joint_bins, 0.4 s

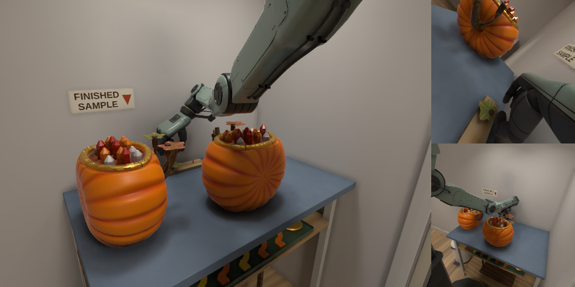R joints 29 49 40 41 -94 -112, 709 -197 74, 18 2 -98, 16 99 5, 11, tips 23 35 129, 23 78 131, 8 52 89, -13 48 80. Torso joints 665. Base. Camera -13 336 414, 64 -70 -31, -74 -68 2

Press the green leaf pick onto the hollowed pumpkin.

128 130 116 128 136 121 27 128 127 128 128 129 128 128 128 128 128 128 128 128 128 128 128
